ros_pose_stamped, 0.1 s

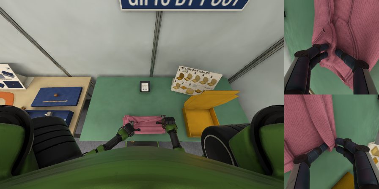R 333 -209 27, 61 0 -79, 79 -1 61, 18, tips 0 -18 146, 12 17 147, -12 17 147. L 275 98 31, 61 0 -79, -79 1 -61, 15, tips 0 17 145, 12 -15 146, -12 -15 146. Base. Head 0 62. Camera 95 0 993, 47 0 -88, 0 -100 0
right_pose: {position: {x: 0.3331, y: -0.2090, z: 0.0274}, orientation: {x: 0.673, y: 0.665, z: 0.229, w: 0.230}}
right_gripper: {position: 0.0181}
right_thumb: {thumb_x: 0.0000, thumb_y: -0.0182, thumb_z: 0.1455}
right_index: {index_x: 0.0115, index_y: 0.0170, index_z: 0.1466}
right_middle: {middle_x: -0.0115, middle_y: 0.0170, middle_z: 0.1466}
left_pose: {position: {x: 0.2749, y: 0.0984, z: 0.0309}, orientation: {x: -0.665, y: 0.672, z: -0.229, w: 0.229}}
left_gripper: {position: 0.0149}
left_thumb: {thumb_x: 0.0000, thumb_y: 0.0167, thumb_z: 0.1452}
left_index: {index_x: 0.0115, index_y: -0.0154, index_z: 0.1462}
left_middle: {middle_x: -0.0115, middle_y: -0.0152, middle_z: 0.1464}
base: {forward: 0.0000, left: 0.0000, turn_left: 0.000}
head: {pan: -0.001, tilt: 1.081}

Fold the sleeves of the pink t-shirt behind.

right_pose: {position: {x: 0.3293, y: -0.2089, z: 0.0282}, orientation: {x: 0.673, y: 0.665, z: 0.229, w: 0.230}}
right_gripper: {position: 0.0272}
right_thumb: {thumb_x: 0.0000, thumb_y: -0.0242, thumb_z: 0.1455}
right_index: {index_x: 0.0115, index_y: 0.0221, index_z: 0.1466}
right_middle: {middle_x: -0.0115, middle_y: 0.0220, middle_z: 0.1466}
left_pose: {position: {x: 0.2741, y: 0.0985, z: 0.0327}, orientation: {x: -0.665, y: 0.672, z: -0.229, w: 0.229}}
left_gripper: {position: 0.0273}
left_thumb: {thumb_x: 0.0000, thumb_y: 0.0237, thumb_z: 0.1452}
left_index: {index_x: 0.0115, index_y: -0.0224, index_z: 0.1462}
left_middle: {middle_x: -0.0115, middle_y: -0.0222, middle_z: 0.1464}
